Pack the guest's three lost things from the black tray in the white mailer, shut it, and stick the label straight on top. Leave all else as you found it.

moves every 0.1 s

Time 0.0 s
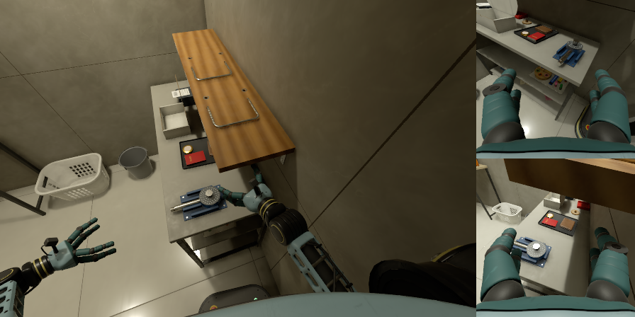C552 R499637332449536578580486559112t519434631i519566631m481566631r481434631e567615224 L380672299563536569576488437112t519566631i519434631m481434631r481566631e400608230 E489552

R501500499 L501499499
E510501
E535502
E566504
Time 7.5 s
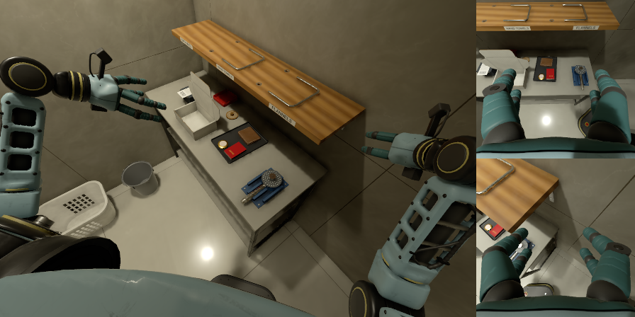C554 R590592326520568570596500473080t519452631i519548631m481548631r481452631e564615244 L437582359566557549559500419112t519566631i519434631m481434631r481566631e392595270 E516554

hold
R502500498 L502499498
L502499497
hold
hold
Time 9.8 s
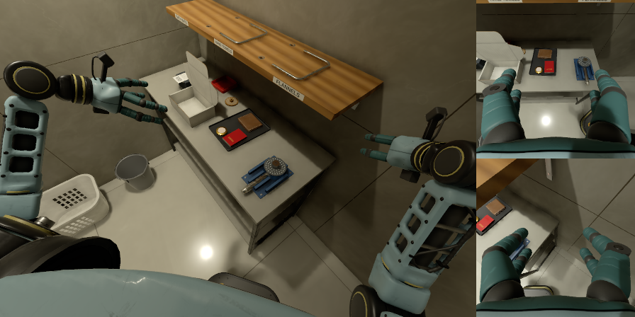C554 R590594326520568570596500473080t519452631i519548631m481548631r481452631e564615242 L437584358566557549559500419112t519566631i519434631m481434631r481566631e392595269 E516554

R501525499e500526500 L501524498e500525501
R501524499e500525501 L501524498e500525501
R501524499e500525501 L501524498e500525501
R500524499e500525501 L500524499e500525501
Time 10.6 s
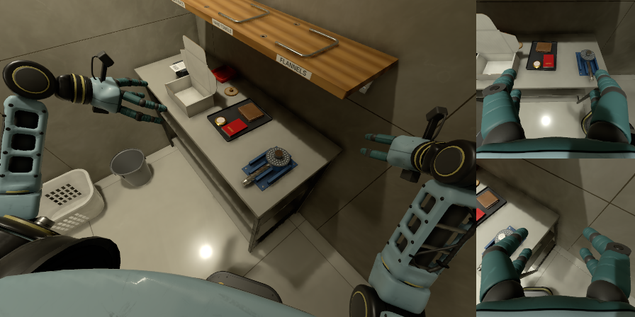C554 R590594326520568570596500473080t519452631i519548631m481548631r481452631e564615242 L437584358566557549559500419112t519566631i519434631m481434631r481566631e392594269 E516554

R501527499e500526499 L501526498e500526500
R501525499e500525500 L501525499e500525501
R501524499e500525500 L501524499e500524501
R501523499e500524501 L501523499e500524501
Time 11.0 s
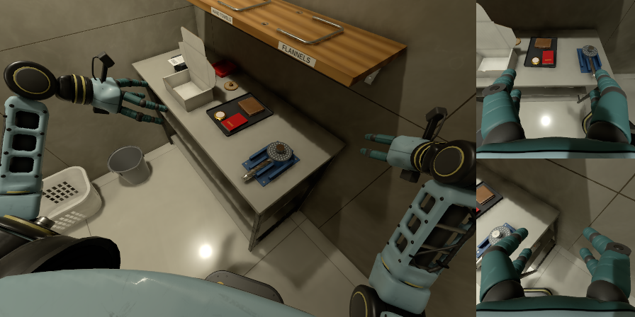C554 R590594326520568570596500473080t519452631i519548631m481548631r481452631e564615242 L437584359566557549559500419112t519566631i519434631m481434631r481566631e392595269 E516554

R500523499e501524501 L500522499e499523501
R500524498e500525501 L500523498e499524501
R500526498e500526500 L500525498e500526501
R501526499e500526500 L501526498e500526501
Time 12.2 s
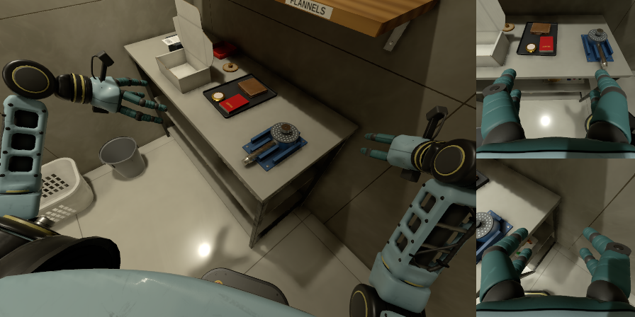C554 R590593326520568570596500473080t519452631i519548631m481548631r481452631e564615242 L437583358566557549559500419112t519566631i519434631m481434631r481566631e392594270 E516554

R501513499e502518504 L501513498e498516503
R501508499e501511503 L501508499e499510502
hold
hold
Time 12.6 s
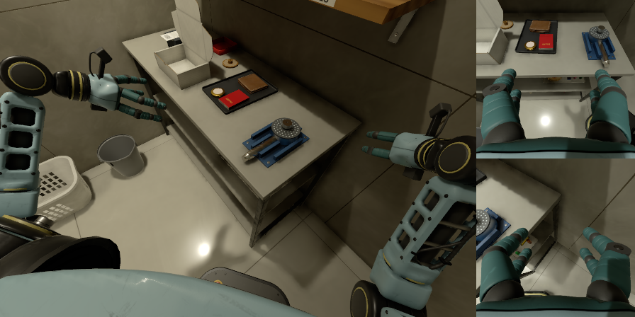C554 R590592326520568570596500473080t519452631i519548631m481548631r481452631e565615244 L437582358566557549559500419112t519566631i519434631m481434631r481566631e392595270 E516554

hold
hold
B500502499
B501506498
B503511495
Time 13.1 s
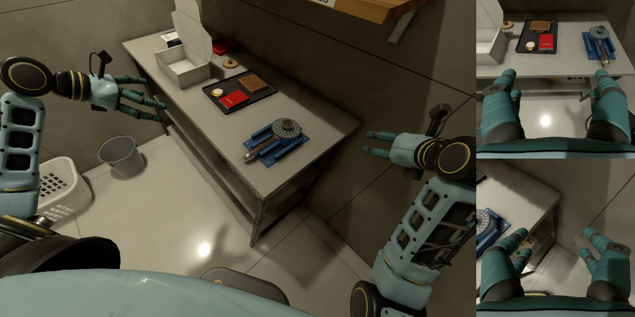C554 R590592326520568570596500473080t519452631i519548631m481548631r481452631e565615244 L437582359566557549559501419112t519566631i519434631m481434631r481566631e392595270 E516554

B505517493
B506522490
R499500500 B507528488
B508533486
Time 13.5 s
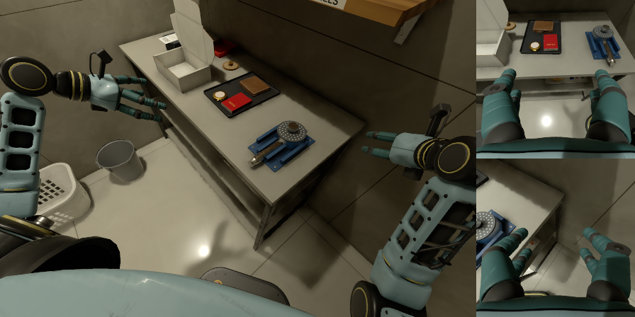C554 R590592326520568570596500473080t519452631i519548631m481548631r481452631e566615243 L437582359566557549559501419112t519566631i519434631m481434631r481566631e393595269 E516554

B509538484
B510542482
B511546480
B513550479
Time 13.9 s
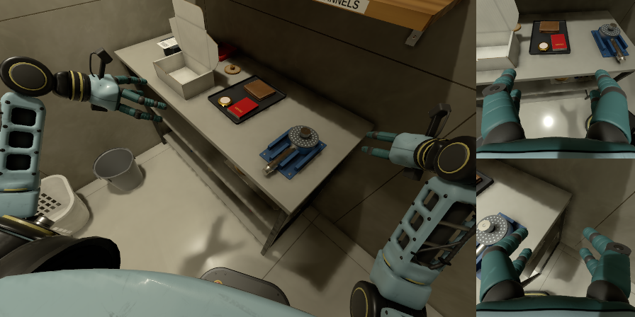C554 R590592326520568570596500473080t519452631i519548631m481548631r481452631e567615243 L437582359566557549559500419112t519566631i519434631m481434631r481566631e393595268 E516554

B514554477
B515558475
B516561474
B517564473
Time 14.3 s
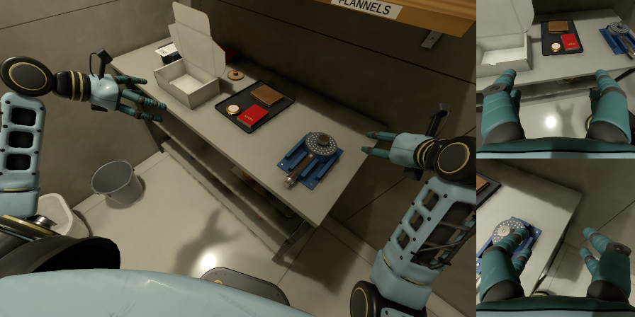C554 R590592326520568570596500473080t519452631i519548631m481548631r481452631e567615243 L437582359566557549559500419112t519566631i519434631m481434631r481566631e394595268 E516554

B517566472
B517568471
B518570470
B519571469
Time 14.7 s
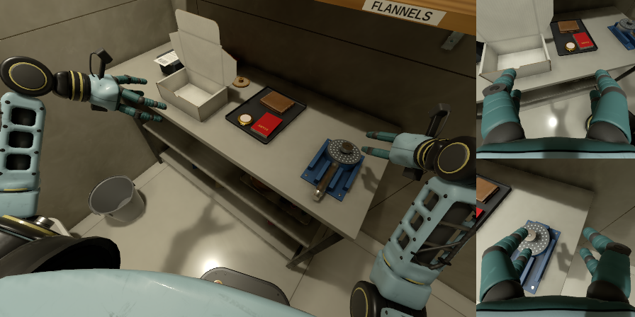C554 R590592326520568570596500473080t519452631i519548631m481548631r481452631e568615243 L437582359566557549559501419112t519566631i519434631m481434631r481566631e394595268 E516554

B519572469
B519572469
B519572469
B519571469
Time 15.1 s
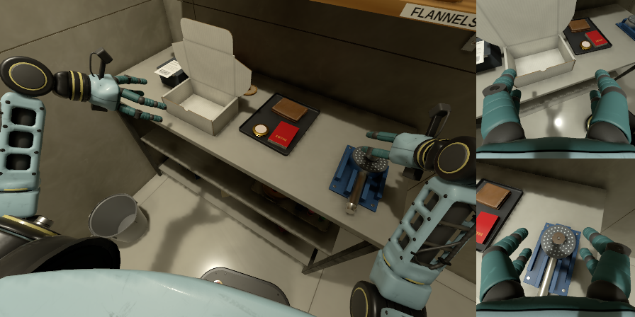C554 R590592326520568570596500473080t519452631i519548631m481548631r481452631e568615243 L437582359566557549559500419112t519566631i519434631m481434631r481566631e395595267 E516554

B519571470
B518570471
B518568471
B517565472
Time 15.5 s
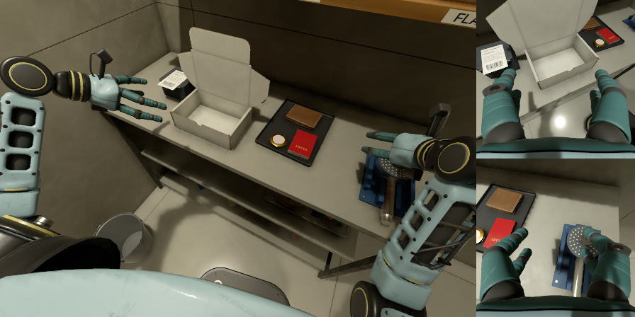C554 R590592326520568570596500473080t519452631i519548631m481548631r481452631e568615243 L437582359566557549559500419112t519566631i519434631m481434631r481566631e395595268 E516554

B516563473
B515560474
B515557475
B514553477
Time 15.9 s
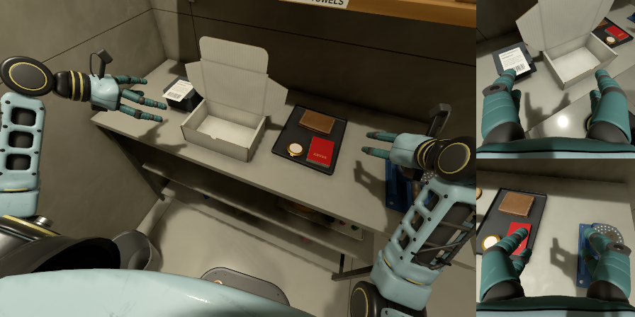C554 R590592326520568570596500473080t519452631i519548631m481548631r481452631e567615243 L438582358566557549559500419112t519566631i519434631m481434631r481566631e394595268 E516554

B513550479
B511546481
B510541483
B509536484
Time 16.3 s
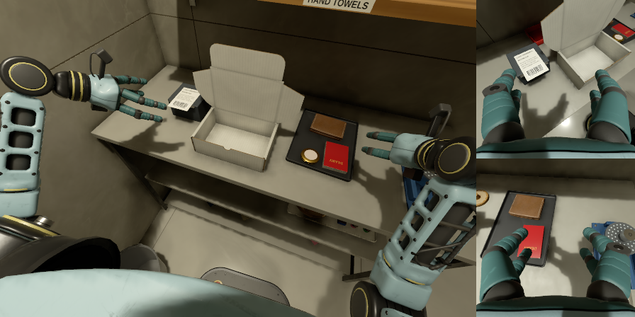C554 R590592326520568570596500473080t519452631i519548631m481548631r481452631e567615243 L438582358566557549559500419112t519566631i519434631m481434631r481566631e394595269 E516554

B508531486
B506526489
B505521491
B504516493
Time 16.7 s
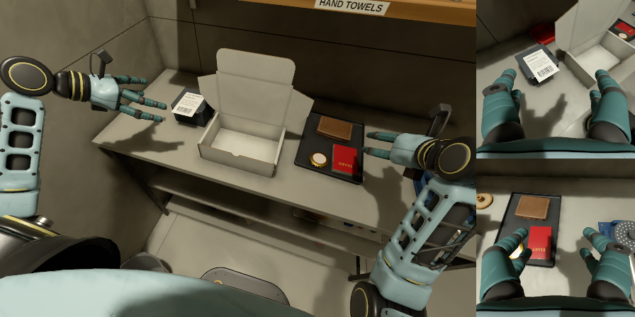C554 R590592326520568570596500473080t519452631i519548631m481548631r481452631e566615243 L438582358566557549559500419112t519566631i519434631m481434631r481566631e393595269 E516554

B503510496
B501505498
hold
hold
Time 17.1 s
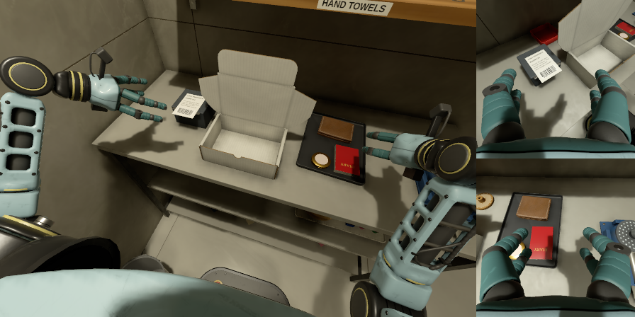C554 R590592326520568570596500473080t519452631i519548631m481548631r481452631e565615243 L437582358566557549559500419112t519566631i519434631m481434631r481566631e392595270 E516554

hold
hold
R496507507497500502500
R493514513495500504500
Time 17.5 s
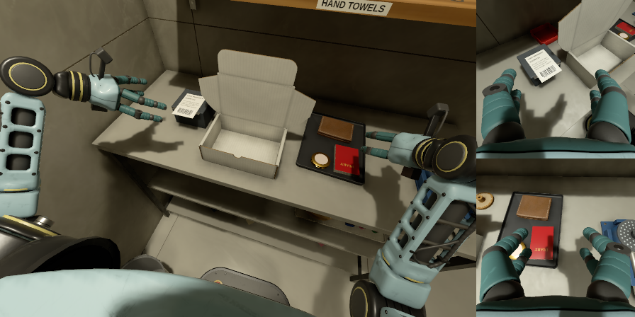C554 R590593327519570569596501473080t519452631i519548631m481548631r481452631e565615244 L437582359566557549559500419112t519566631i519434631m481434631r481566631e392595270 E516554

R490518518494501505500
R491518517494501505500
R494512511
R497506504498500502500
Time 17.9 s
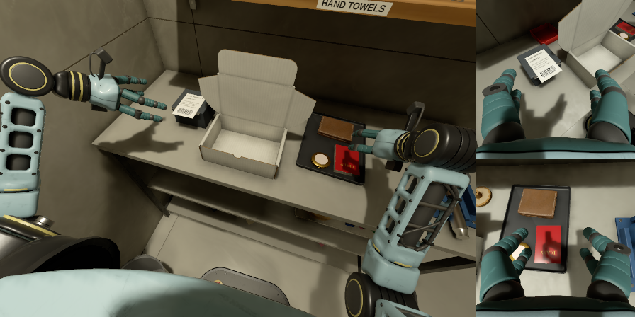C554 R586599333516575564596504472080t519452631i519548631m481548631r481452631e563614247 L437582358566557549559500419112t519566631i519434631m481434631r481566631e392595270 E516554

hold
hold
hold
R499507505499501502500
R496516511497501503500
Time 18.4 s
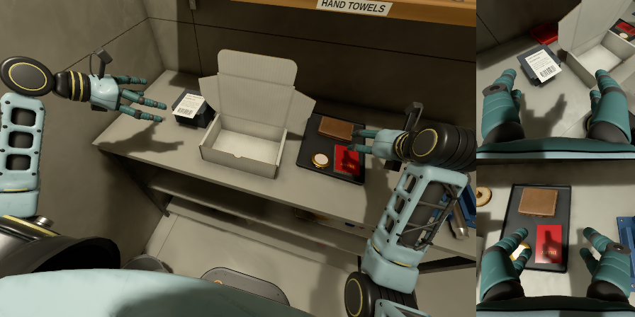C554 R586600333516575564596504471080t519452631i519548631m481548631r481452631e562614248 L437582358566557549559500419112t519566631i519434631m481434631r481566631e392595270 E516554

R493527519495501506500
R491533523494501507500
R492532519495501506500
R494527512
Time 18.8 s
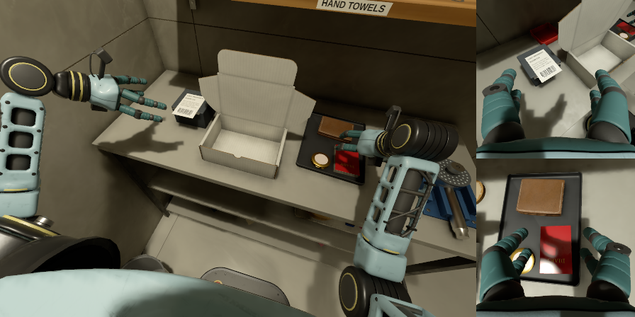C554 R583610340511581558595509469080t519452631i519548631m481548631r481452631e560613250 L437582358566557549559500419112t519566631i519434631m481434631r481566631e392595270 E516554

R497520504499500501500
R498514500
R495509501
R490507503
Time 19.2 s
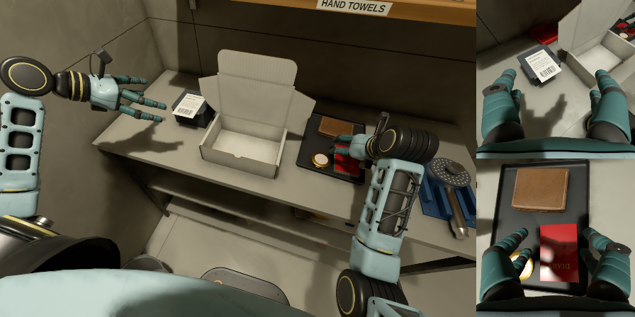C554 R582616342510581557595510469080t519452631i519548631m481548631r481452631e559614249 L437582358566557549559500419112t519566631i519434631m481434631r481566631e392595270 E516554

R491504503
R495502501499500500500
R504499505498500496500
R509497509497500491500
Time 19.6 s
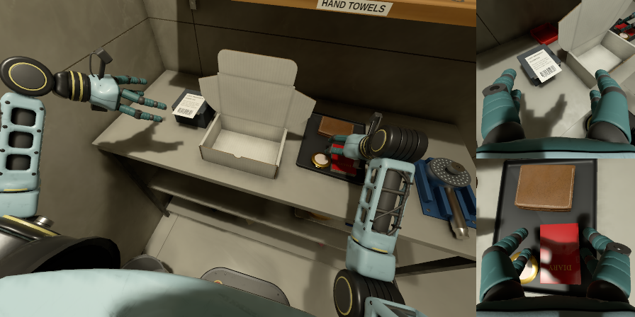C554 R580617343511582557595508469080t519452631i519548631m481549631r481452631e558613249 L437582358566557549559500419112t519566631i519434631m481434631r481566631e392595270 E516554

R509496508
R505497504499500495500
hold
hold
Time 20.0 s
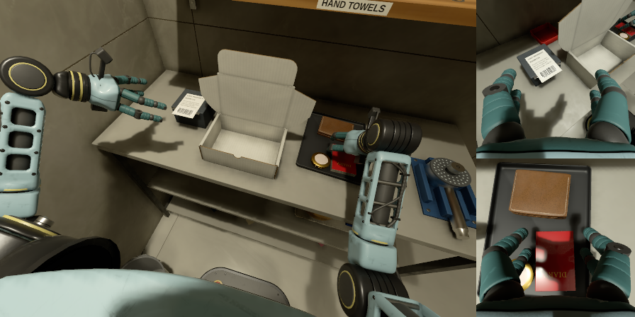C554 R582616345517582555595500469080t519452631i519548631m481549631r481452631e560612252 L437582358566557549559500419112t519566631i519434631m481434631r481566631e392595270 E516554

hold
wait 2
R500503500
R500506500
R500508500
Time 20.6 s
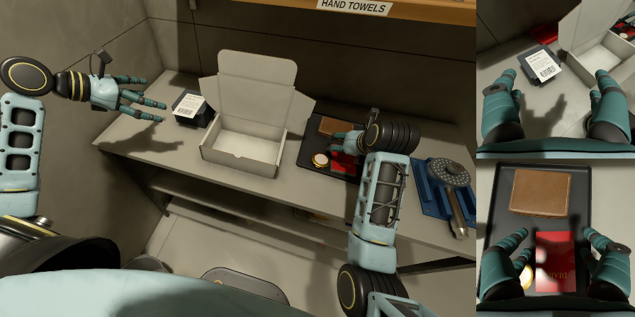C554 R582617345517582555595500469080t519452631i519548631m481549631r481452631e560612251 L437582358566557549559500419112t519566631i519434631m481434631r481566631e392595270 E516554

R500508500500499500500
hold
R501503499
Re504500499
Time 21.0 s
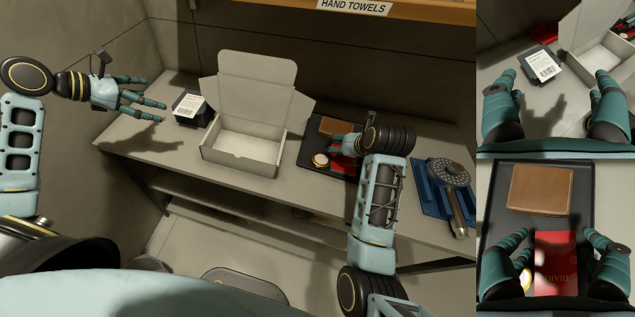C554 R582619346517582555595500470080t519452631i519548631m481549631r481452631e559613251 L437582358566557549559500419112t519566631i519434631m481434631r481566631e392595270 E516554

hold
hold
hold
Rm500493500r500508500
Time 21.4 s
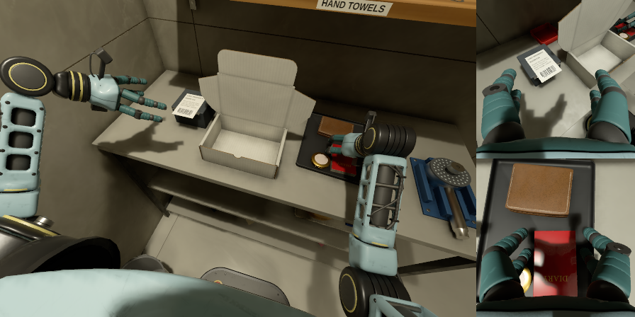C554 R582620346517582555595500470080t519452631i519548631m481549631r481452631e560613250 L437582358566557549559500419112t519566631i519434631m481434631r481566631e392595270 E516554

Rm500485501r500515501
Rm500485500r500515500
Rm500485500r500515500
R500500499m500485499r500515499
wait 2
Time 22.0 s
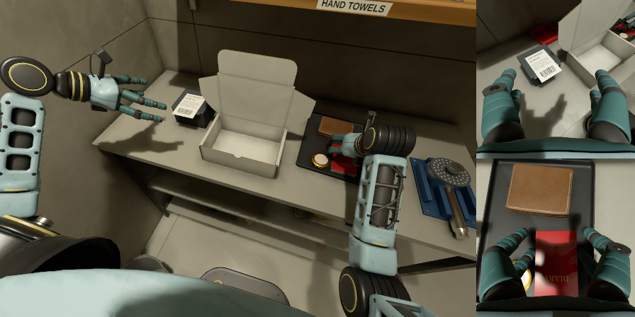C554 R582619346517582555595500470080t519452631i519548631m481541632r481460632e560613250 L437582358566557549559500419112t519566631i519434631m481434631r481566631e392595270 E516554

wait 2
Re512500499
Re532498496
Re549494493
Re558487493
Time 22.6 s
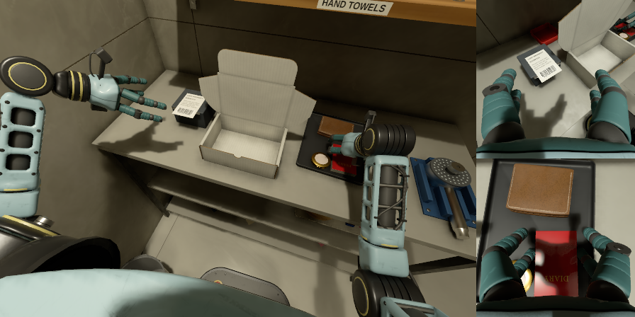C554 R582619346517582555595500470080t519452631i519548631m481541632r481460632e569612249 L437582358566557549559500419112t519566631i519434631m481434631r481566631e392595270 E516554

R501500499e560481494
Re559475496
Re556471498
Re552466499
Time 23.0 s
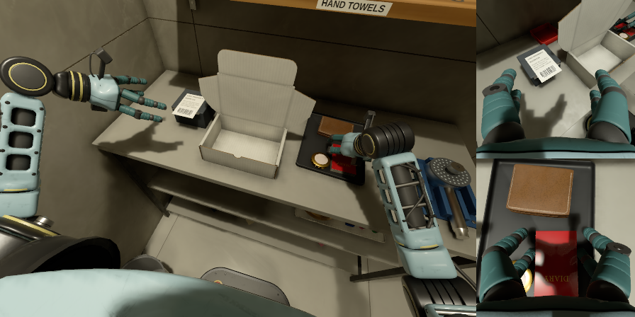C554 R582619346518582555595500470080t519452631i519548631m481541632r481460632e588605247 L437582358566557549559500419112t519566631i519434631m481434631r481566631e392595270 E516554

R501499499e545464501
R501494498e531471502
R501488498
R498480498
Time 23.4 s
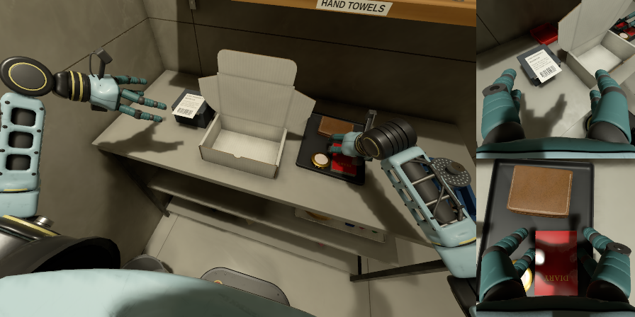C554 R582618346517582555595500470080t519452631i519548631m481541632r481460632e600595248 L437582358566557549559500419112t519566631i519434631m481434631r481566631e391595270 E516554

R494476497
R483476492500499500500
R472478487500498500500
R459476484500497500500
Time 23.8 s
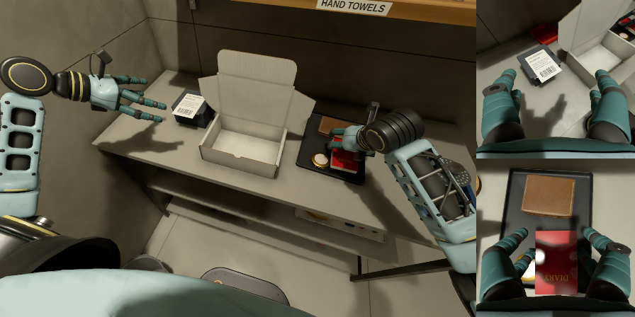C554 R577610344517582555596500471080t519452631i519548631m481541632r481460632e600594250 L437582358566557549559500419112t519566631i519434631m481434631r481566631e392595270 E516554

R450474483
R444473488500498500500e479499527
R441474494e473496534
R439478501e466494538
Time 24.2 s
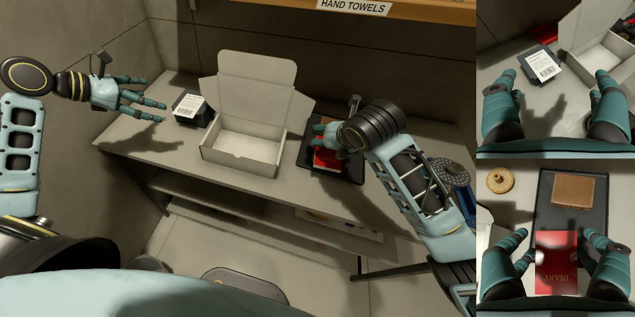C554 R559602340516582556596500473080t519452631i519548631m481541632r481460632e594594258 L437582358566557549559500419112t519566631i519434631m481434631r481566631e392595270 E516554

R438481507500500500500e459492540
R438485512499502500500e454489540
R438487515498503500500
R440490517498504501500
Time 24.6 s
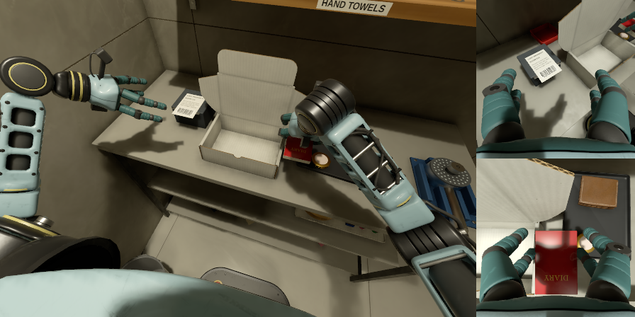C554 R538596343517582554596499471080t519452631i519548631m481541632r481460632e579591272 L437582358566557549559500419112t519566631i519434631m481434631r481566631e392595270 E516554

R441492518498505501500
R445495519498505501500
R447496519498505501500e450477520
R452497518498504501500e455476515
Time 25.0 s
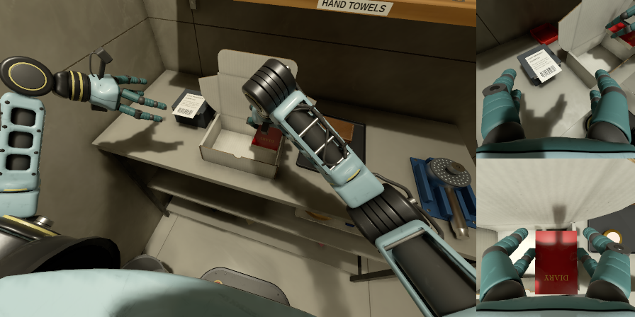C554 R518594350520584550594498465080t519452631i519548631m481541632r481460632e560584280 L437582358566557549559500419112t519566631i519434631m481434631r481566631e392595270 E516554

R456499517499503501500
R465502516501501501500
R474506513503498501500
R489510508504496501500
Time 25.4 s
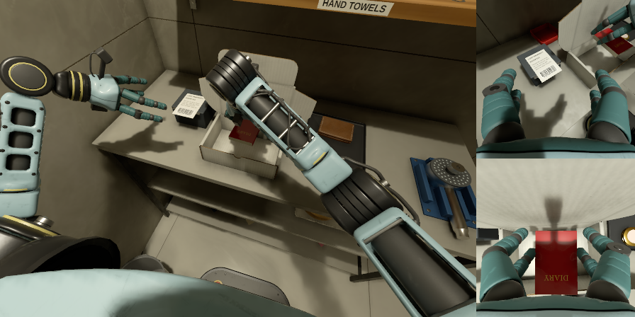C554 R505595356521584549593498463080t519452631i519548631m481541632r481460632e548578283 L438582358566557549559500419112t519566631i519434631m481434631r481566631e392595270 E516554

R500512503504494501500
R505510500
R504505499502497500500
hold
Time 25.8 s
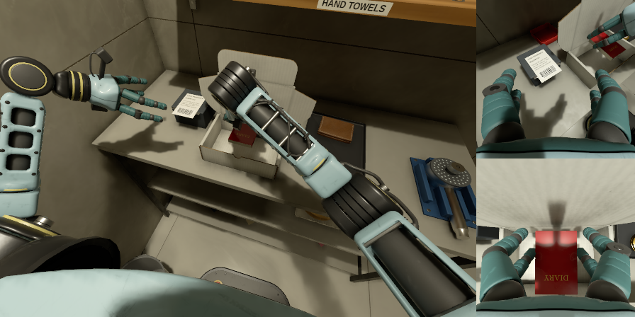C554 R504598357518583553595500468080t519452631i519548631m481541632r481460632e549580282 L438582358566557549559500419112t519566631i519434631m481434631r481566631e392595270 E516554

hold
hold
R503509498
R504518498
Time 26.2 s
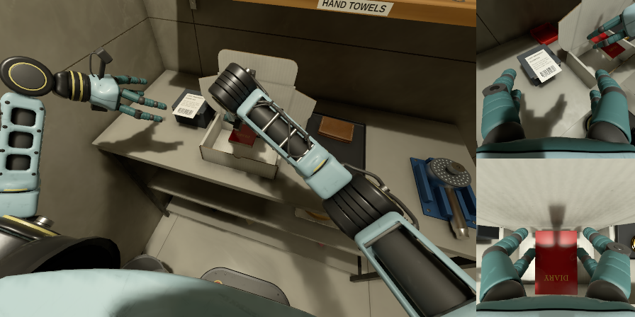C554 R505599357518582554595500468080t519452631i519548631m481541632r481460632e550581282 L438582358566557549559500419112t519566631i519434631m481434631r481566631e392595270 E516554

R503528498501500500500
R502532499e506513493
R501534498
R501534499
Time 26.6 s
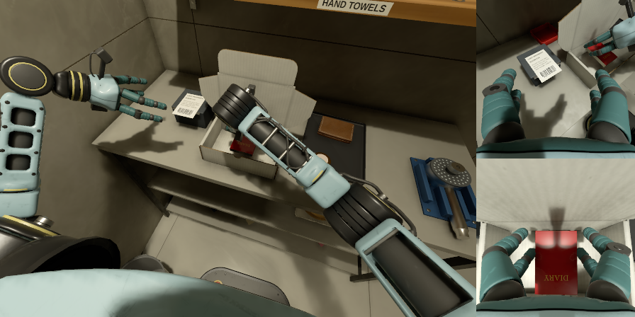C554 R505610357518582554595500468080t519452631i519548631m481541632r481460632e552586280 L438582358566557549559500419112t519566631i519434631m481434631r481566631e392595270 E516554

R501530499
R501526499
R501516498
hold
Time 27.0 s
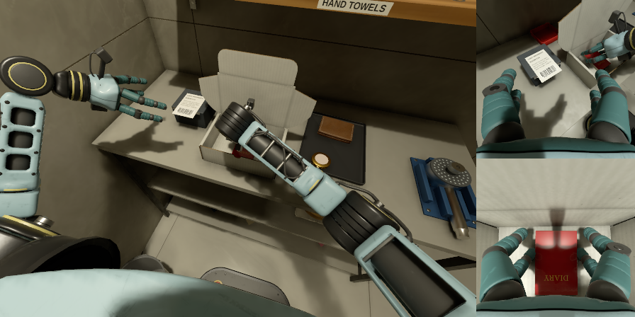C554 R505619357518582554595500468080t519452631i519548631m481541632r481460632e552589277 L438582358566557549559500419112t519566631i519434631m481434631r481566631e392595270 E516554

R500501498
hold
hold
Rm500510500r500490500
Rm500513499r500485499
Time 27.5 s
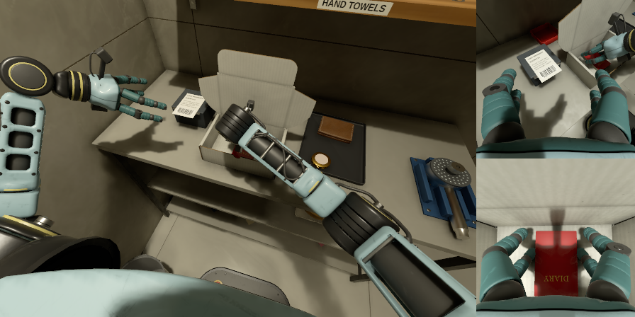C554 R505620357518582554595500468080t519452631i519548631m481542632r481460632e552589277 L438582358566557549559500419112t519566631i519434631m481434631r481566631e392595270 E516554

Rm500515498r500485498
Rr500485497
Rm500504500r500492499
Rm500500501r500498501
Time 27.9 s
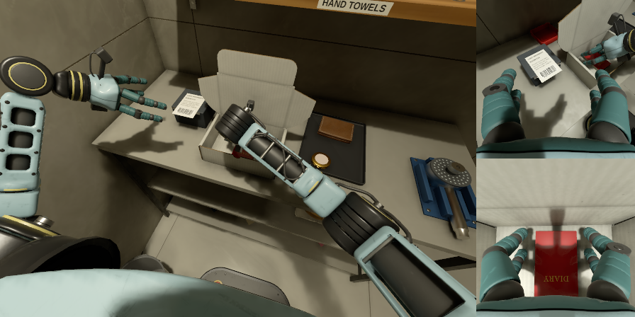C554 R505620357518582554595500468080t519452631i519548631m481556630r481443630e552589277 L438582358566557549559500419112t519566631i519434631m481434631r481566631e392595270 E516554

Rr500502501
hold
Rm500499500r500503500
hold
Rr500501500
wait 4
R500499499
hold
hold
R500491498t500486500i500514500m500508500r500492500
